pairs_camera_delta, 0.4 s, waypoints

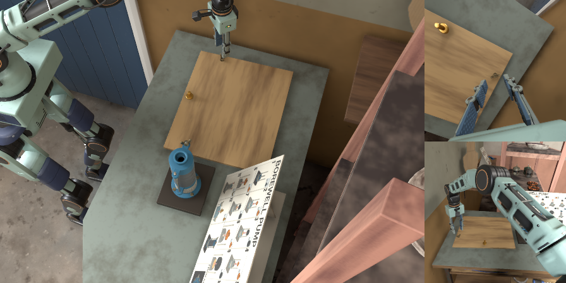R 35 -331 1470, 2 44 90, -41 -81 41, 46. Base. Camera 2054, -2 -45 -89

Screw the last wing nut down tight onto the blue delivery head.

position x=+0 y=+18 z=+37 rotation rx=+0.0 ry=+0.1 rz=+0.0 | base forward=+0 left=+0 turn_left=+0.0
